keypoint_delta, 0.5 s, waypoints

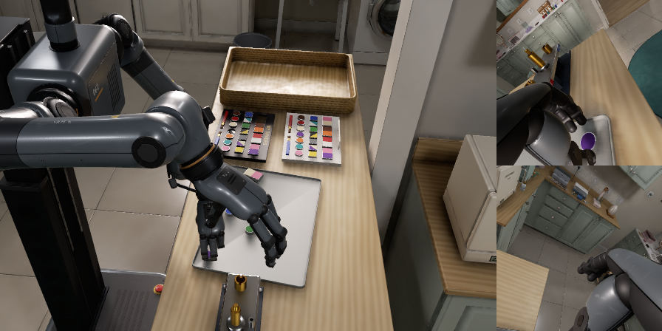R 6 582 540, 0 100 0, 91 0 -41, 96, tips 17 -13 122, 29 106 123, 6 107 125, -18 107 121. L -87 994 865, 1 100 -5, -19 5 98, 35, tips 17 -21 124, 26 -72 124, 6 -73 125, -13 -40 67. Base. Camera 1033, 1 63 77, 100 -2 0

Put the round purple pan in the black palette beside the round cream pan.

R500500500 L499520500503499487498500511t500494500i500505500m500508500r500500501 B500500500
